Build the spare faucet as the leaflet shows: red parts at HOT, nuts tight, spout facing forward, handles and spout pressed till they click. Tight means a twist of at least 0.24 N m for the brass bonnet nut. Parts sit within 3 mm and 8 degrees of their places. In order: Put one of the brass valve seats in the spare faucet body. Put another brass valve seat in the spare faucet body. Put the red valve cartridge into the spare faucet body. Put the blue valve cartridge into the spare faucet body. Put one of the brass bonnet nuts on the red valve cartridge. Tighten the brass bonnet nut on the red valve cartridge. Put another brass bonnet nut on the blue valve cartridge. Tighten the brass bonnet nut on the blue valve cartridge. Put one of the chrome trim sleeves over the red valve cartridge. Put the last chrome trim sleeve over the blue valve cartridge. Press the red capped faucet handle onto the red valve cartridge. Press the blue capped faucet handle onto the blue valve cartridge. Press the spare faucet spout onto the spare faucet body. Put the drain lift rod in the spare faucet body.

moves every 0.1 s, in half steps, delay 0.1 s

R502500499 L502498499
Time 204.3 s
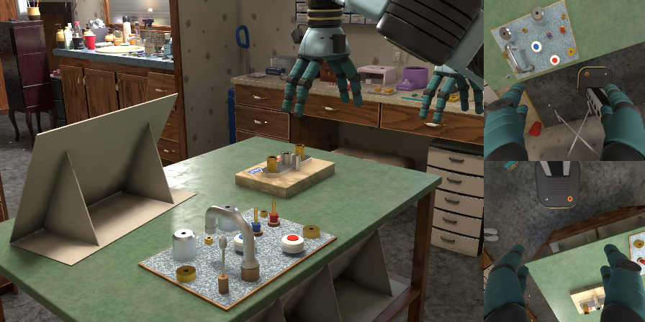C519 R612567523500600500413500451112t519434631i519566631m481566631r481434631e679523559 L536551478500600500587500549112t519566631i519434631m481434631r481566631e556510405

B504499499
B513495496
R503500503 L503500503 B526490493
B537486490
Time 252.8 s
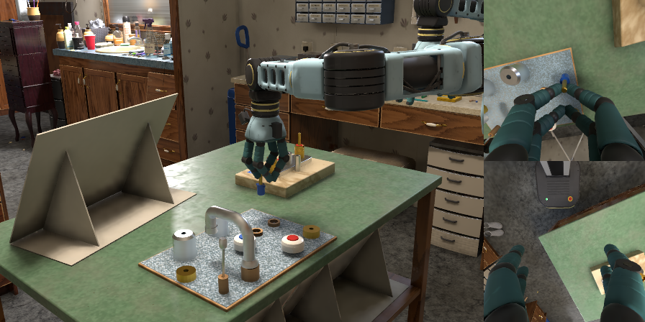C519 R612568565500600500410500457112t519434631i519566631m481566631r481434631e681523597 L512598519500600499582501557002t519509631i519491631m481496630r481507631e543536450

L529466649
L529466647502498500500e467508634
L528470645502498500500e478502637
L527480634e491500628
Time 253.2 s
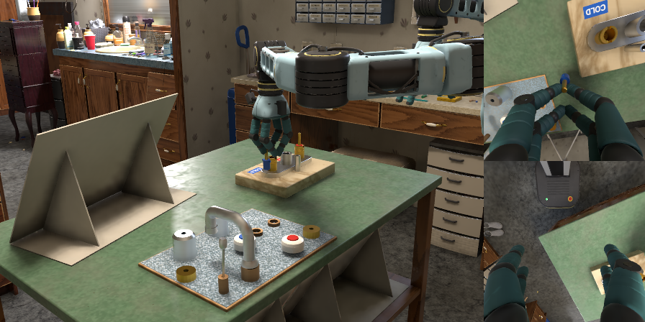C519 R612567565500600500410500457112t519434631i519566631m481566631r481434631e681523597 L516592546500600499581500558002t519509631i519491631m481496630r481507631e535539472

L523492615e501502614
L518506579e504500577
L512514544e505504545
L506514518e503506521
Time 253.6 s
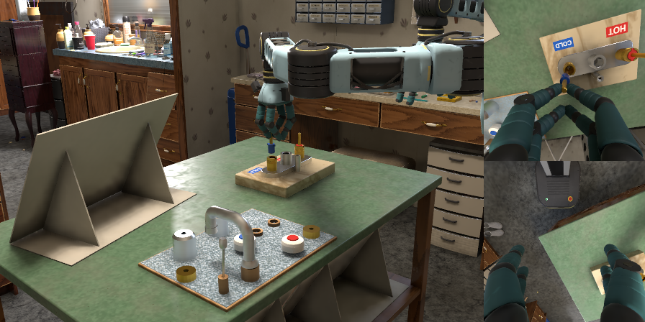C519 R612568565500600500410500457112t519434631i519566631m481566631r481434631e681523597 L520590567501600499581500559002t519509631i519491631m481496630r481507631e534539492

L503508505e500502508
hold
hold
hold
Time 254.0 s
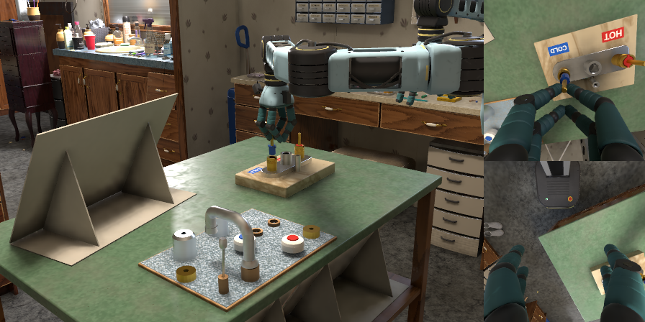C519 R612568565500600500410500457112t519434631i519566631m481566631r481434631e681523597 L520593570500600500581500559002t519509631i519491631m481496630r481507631e534539494

hold
hold
L502502499500496502500
L502506499497492503500
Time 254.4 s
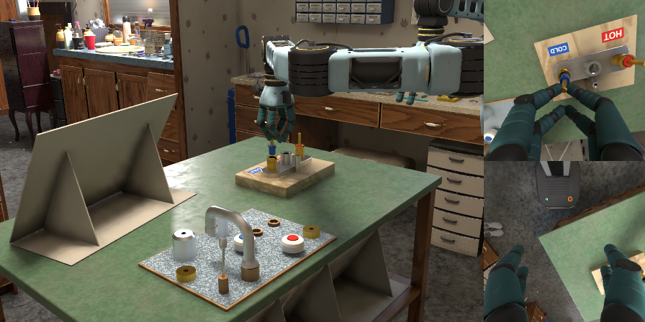C519 R612567565500600500410500457112t519434631i519566631m481566631r481434631e681523597 L520593570500600500581500559002t519509631i519491631m481496630r481507631e534539494

L502510499497492503500
L502510499
L502512499
L502512499
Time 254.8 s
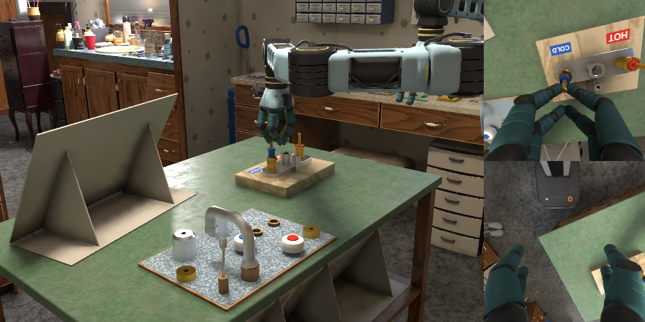C519 R612567565500600500410500457112t519434631i519566631m481566631r481434631e681523597 L520595570499600499578502562002t519509631i519491631m481496630r481507631e534539495

L504512499
L504512499
L504512499
L502512499
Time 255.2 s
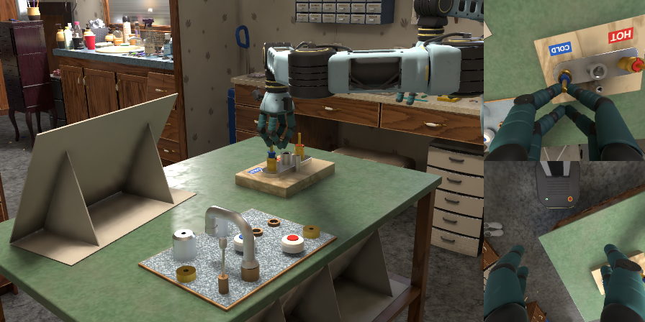C519 R612567565500600500410500457112t519434631i519566631m481566631r481434631e681523597 L520597570499600499578502562002t519509631i519491631m481496630r481507631e534540495

L502512499
L502512499
L502508499
L502504499
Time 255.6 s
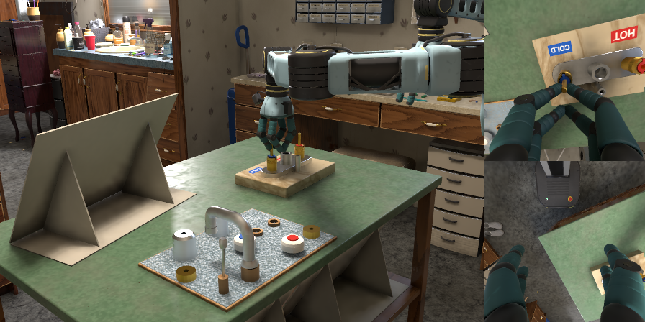C519 R612567565500600500410500457112t519434631i519566631m481566631r481434631e681523597 L520600570499600499579502562002t519509631i519491631m481496630r481507631e534541495

hold
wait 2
Lt500494498i500511495m500509496r500491496
L502500499t500501500i500499500m500499500r500499500
Lt500502500i500498500m500498500r500502500
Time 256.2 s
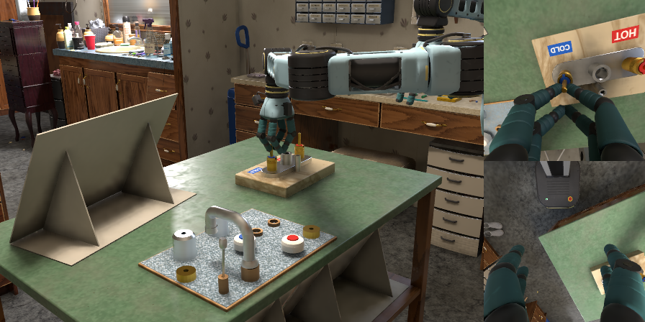C519 R612567565500600500410500457112t519434631i519566631m481566631r481434631e681523597 L520600570499600499579502562002t519509631i519491631m481496630r481507631e534541495

L502498499t500504500i500496500m500496500r500504500
Lt500507500i500493500m500491500r500508500
Lt500507500i500494499m500491500
Lt500503500i500497499
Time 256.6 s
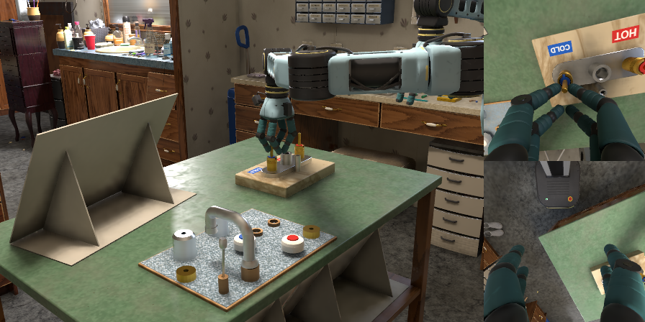C519 R612567565500600500410500457112t519434631i519566631m481566631r481434631e681523597 L520600570499600499579502562011t519514631i519486632m481491631r481511631e534541495

Lm500496500r500503500
hold
L504494499
L503474497500498500500
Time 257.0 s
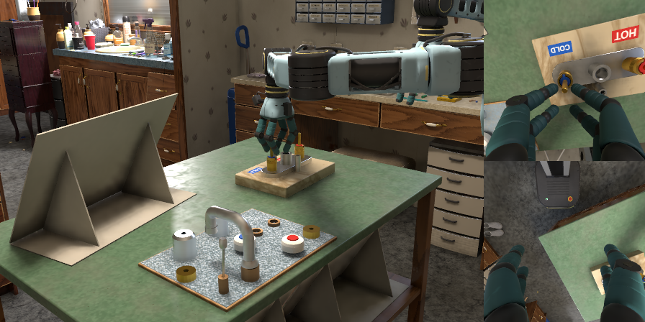C519 R612567565500600500410500457112t519434631i519566631m481566631r481434631e681523597 L520600570499600499579502562017t519517631i519484631m481484631r481516631e534541495

L505454487500494500500
L511454457500480500500
L518470420500466500500t500506500i500494500m500494500r500506500
L524500384500450500500t500508500i500491500m500491500r500509500
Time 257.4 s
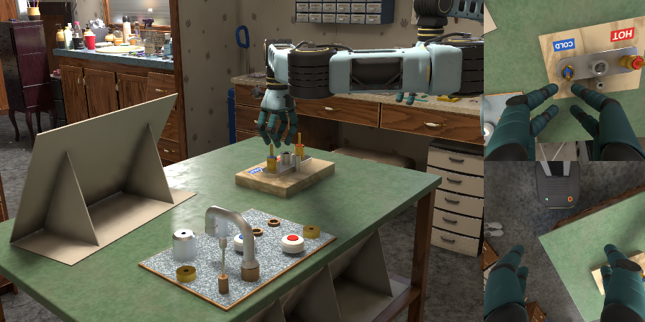C519 R612568565500600500410500457112t519434631i519566631m481566631r481434631e681523597 L521594566499600499574502567017t519517631i519483631m481483631r481517631e534539492

L528522361500440498500t500507500
L531536349500436498500
L532542347500434498500
L532546347499434498500
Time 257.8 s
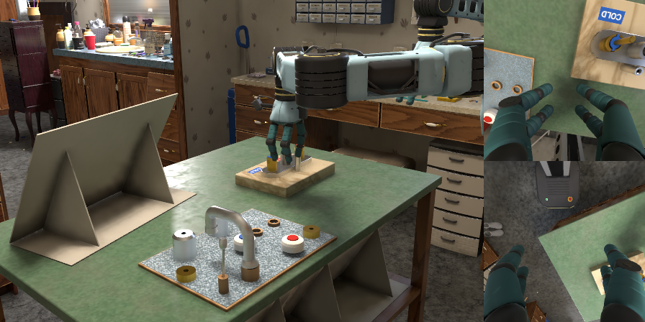C519 R612567565500600500410500457112t519434631i519566631m481566631r481434631e681523597 L526598542499600500546501589033t519525631i519475631m481475631r481525631e535539469

L532546347499434498500
L534546348499434498500
L533546351500436498500e588476384
L529550367500442498500
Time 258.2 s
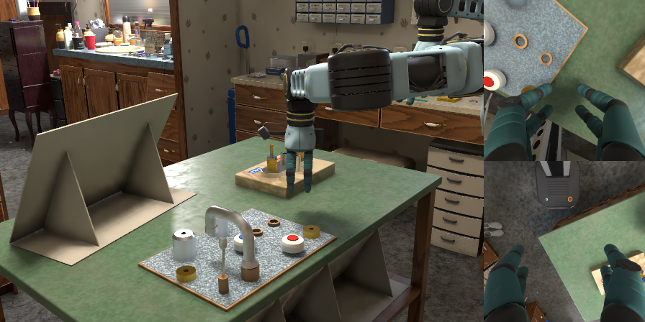C519 R612567565500600500410500457112t519434631i519566631m481566631r481434631e681523597 L531606515499600500508500600034t519525631i519475631m481475631r481525631e546535445

L525550389500452498500
L519546424499468498500
L511538457498482500500
L504524483498492500500
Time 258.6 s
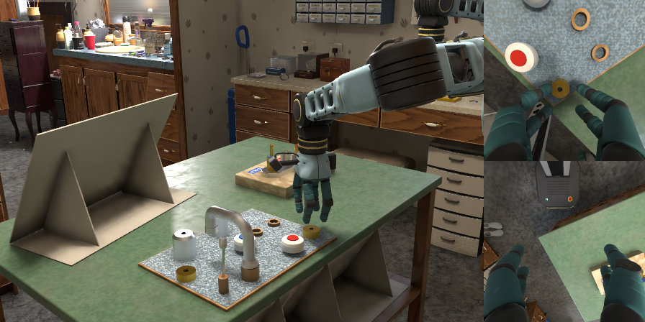C519 R612567565500600500410500457112t519434631i519566631m481566631r481434631e681523597 L535615497500600500480500598034t519525631i519475631m481475631r481525631e560531431

L504512493
hold
hold
hold
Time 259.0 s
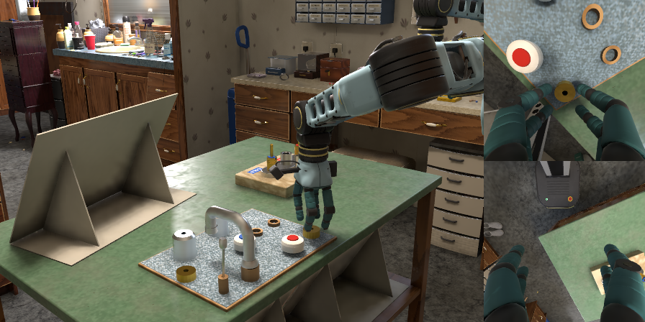C519 R612567565500600500410500457112t519434631i519566631m481566631r481434631e681523597 L535617496500600500479500598034t519525631i519475631m481475631r481525631e560531431

hold
hold
L500512500
L500526500
L500530498
